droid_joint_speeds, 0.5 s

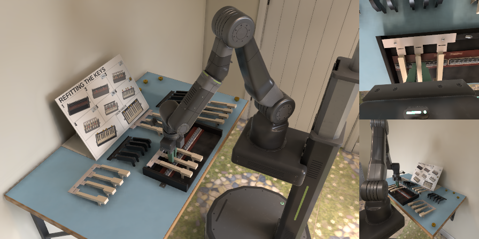R joints -52 40 103 1 37 51, 364 287 54, -1 0 -100, 0 -100 0, 12. Torso joints 456. Base. Camera -75 1109 1004, 35 -70 -63, -89 -45 1

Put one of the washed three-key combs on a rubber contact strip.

[-0.01, 0.04, 0.01, -0.01, -0.04, 0.02, 0.76, 0.000, 0.000, 0.000, 0.000]
